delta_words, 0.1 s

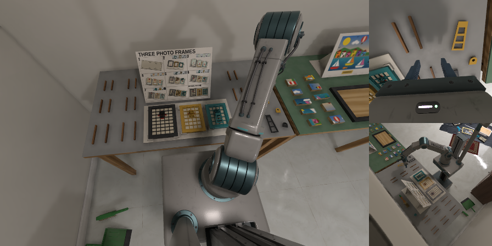R 422 715 574, 1 100 0, 100 -1 -10, 54. Base. Head -6 62. Camera 797, 0 88 47, 100 0 0

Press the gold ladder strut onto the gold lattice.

R right 51 down 11 away 28 cw 2 B500500500
